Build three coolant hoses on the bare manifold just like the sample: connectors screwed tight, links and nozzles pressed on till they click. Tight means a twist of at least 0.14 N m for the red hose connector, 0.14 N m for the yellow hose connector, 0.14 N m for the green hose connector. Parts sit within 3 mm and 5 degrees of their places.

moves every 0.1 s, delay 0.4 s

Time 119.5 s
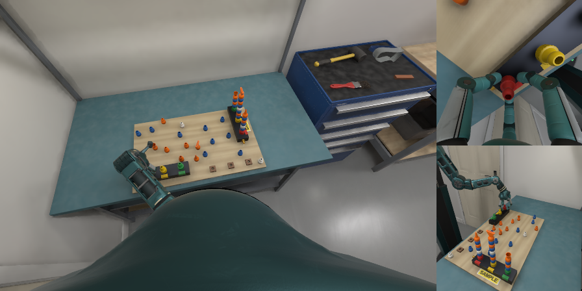C559 R420695331500600500557500418034t500475652i522513653m478512653e477640271

R501500500500501500500t500502500i497498500m503498500
R501500500500502500500t500505500i495497500m505497500
R500501500500502500500m505497500
R500501500500505500500t500505500i495497499m505497499
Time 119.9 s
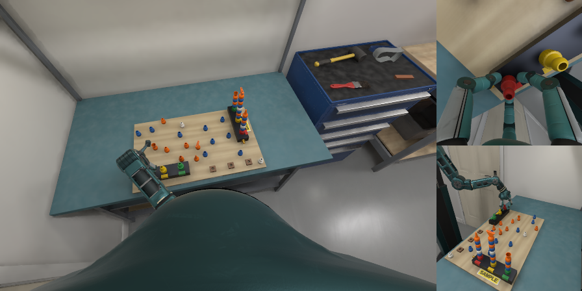C559 R420695331500600500559500419034t500475652i522513653m478512653e478640271

R500500499500523500500t500504498i494497497m506496497
R500500499500542500500t500512494i484491491m517490490
R500501499500553500500t500519490i477487485m524486484
R500500500500556499500t500521489i476486484m526485483
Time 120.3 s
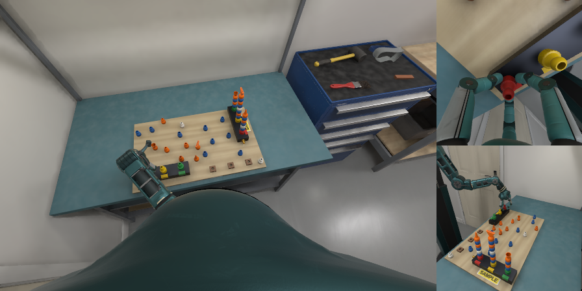C559 R420695331500600500557500418026t500478653i518510653m482510653e477640271

R500499500500555499500t500523487i474485481m528483480
R500499500500555499500t500525486i471483479m531482477
R500499500500556500500
R500499500500556500500
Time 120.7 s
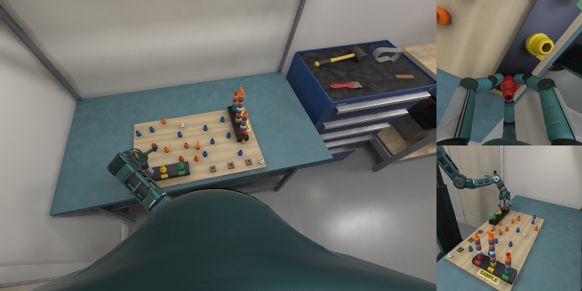C559 R420695331499600499502499400022t500479652i515509651m483510652e471637272

R501499500500555499500
R501499501500551499500
R502498500500534499500
R502498500
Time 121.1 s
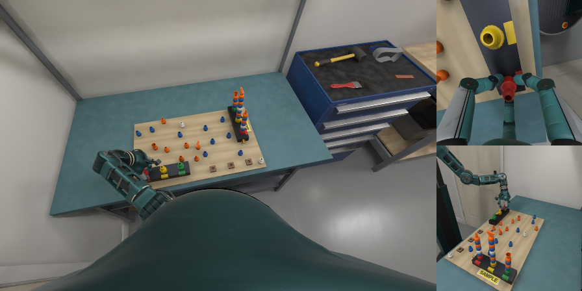C559 R420695331499600500430499428021t500480651i515509651m484510652e459628280

hold
hold
R502499499500500500500
hold
